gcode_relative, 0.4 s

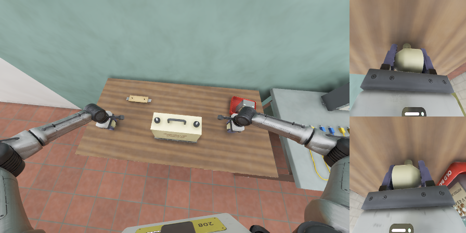R 416 -387 36, 0 0 -100, 98 -21 0, 47. L 522 363 35, 0 0 -100, -97 23 0, 47. Base. Head -7 66. Camera 219 -7 738, 41 -5 -91, -11 -99 0

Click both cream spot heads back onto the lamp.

T1 G91 G1 X-1.3 Y23.9 Z59.3 A0.0 B0.0 C0.0 S37.1
T2 G91 G1 X-6.1 Y-27.1 Z57.2 A0.0 B0.0 C0.0 S37.2
